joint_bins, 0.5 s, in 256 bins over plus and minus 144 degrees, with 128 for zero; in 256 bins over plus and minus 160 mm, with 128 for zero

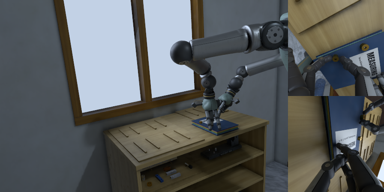R joints 70 -16 -101 50 -45 18 45, 439 315 37, -25 61 -75, -30 69 66, 0, tips 0 26 136, 23 10 154, 0 34 156, -23 9 155. L joints -4 87 -22 128 -71 -18 -60, 298 409 44, 0 0 -100, 100 -9 0, 18, tips 0 18 145, 23 -104 128, 0 -18 146, -23 -104 128. Torso joints 748. Base. Camera -843 782 495, 98 -2 -22, -4 -99 -10

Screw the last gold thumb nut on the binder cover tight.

128 128 128 128 128 128 128 0 128 128 128 128 128 129 128 128 128 128 127 128 120 128 136 128 128 128 184 44 128 129 128 128 128 128 128 127 129 128 129 129 128 128 128 128
